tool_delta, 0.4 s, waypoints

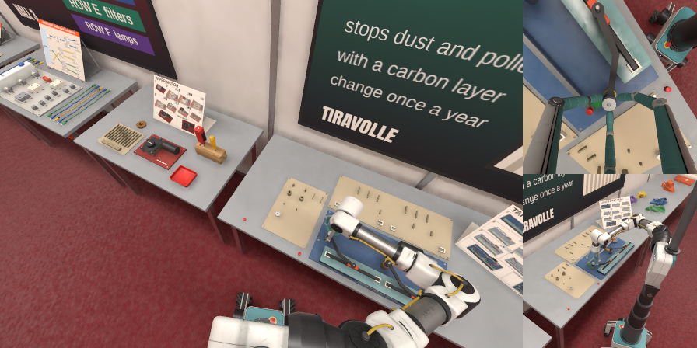R 331 1101 382, 0 100 1, -99 0 11, 33, tips 0 -23 200, 20 12 200, -20 11 199. Base. Camera 1180, 0 83 55, 100 1 0

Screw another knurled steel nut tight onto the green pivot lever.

R500500500499501379501t500500500i501501500m501500500 B500500500
